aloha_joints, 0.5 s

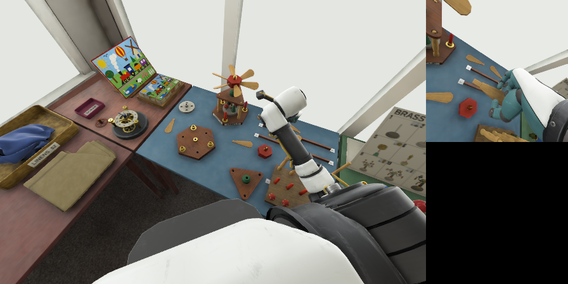R joints 2 35 117 5 -102 60, 386 -438 189, -9 2 -100, 57 -82 -6, 16, tips 16 25 107, 18 67 108, 6 45 63, -10 43 56, -22 41 51. Torso joints 442. Base. Camera 58 -27 732, 52 -18 -83, -32 -95 0
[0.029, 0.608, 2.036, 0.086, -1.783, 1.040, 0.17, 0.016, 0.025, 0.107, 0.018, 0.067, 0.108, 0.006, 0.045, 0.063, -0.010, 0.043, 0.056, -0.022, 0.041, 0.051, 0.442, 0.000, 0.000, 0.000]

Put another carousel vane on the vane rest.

[0.014, 0.668, 1.963, 0.090, -1.811, 1.220, 0.01, 0.016, 0.030, 0.104, 0.018, 0.059, 0.105, 0.006, 0.045, 0.063, -0.010, 0.043, 0.056, -0.022, 0.041, 0.051, 0.442, 0.000, 0.000, 0.000]
